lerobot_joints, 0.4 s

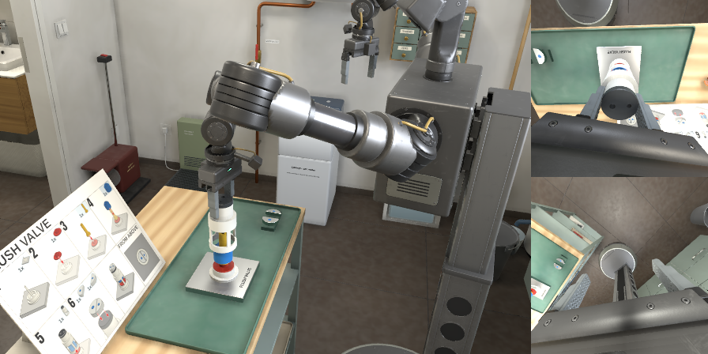R joints 157 50 -113 141 -77 49 -154, 313 -310 382, 0 0 -100, -48 -88 0, 110. L joints 128 46 -128 120 -70 17 153, 453 341 219, 0 0 -100, 10 100 0, 50. Torso joints 788. Camera -42 1214 838, 35 -81 -47, -91 -41 2
{"right_j1.pos": 156.7, "right_j2.pos": 49.8, "right_j3.pos": -113.3, "right_j4.pos": 140.7, "right_j5.pos": -77.0, "right_j6.pos": 48.9, "right_j7.pos": -153.9, "right_grip.pos": 100, "left_j1.pos": 127.6, "left_j2.pos": 46.0, "left_j3.pos": -127.9, "left_j4.pos": 120.2, "left_j5.pos": -69.7, "left_j6.pos": 17.4, "left_j7.pos": 153.3, "left_grip.pos": 46, "t1.pos": 788.2}

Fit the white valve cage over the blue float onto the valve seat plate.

{"right_j1.pos": 156.7, "right_j2.pos": 50.0, "right_j3.pos": -113.3, "right_j4.pos": 140.9, "right_j5.pos": -77.0, "right_j6.pos": 48.7, "right_j7.pos": -153.8, "right_grip.pos": 100, "left_j1.pos": 117.9, "left_j2.pos": 47.2, "left_j3.pos": -126.7, "left_j4.pos": 120.5, "left_j5.pos": -67.1, "left_j6.pos": 7.9, "left_j7.pos": 153.5, "left_grip.pos": 40, "t1.pos": 789.2}
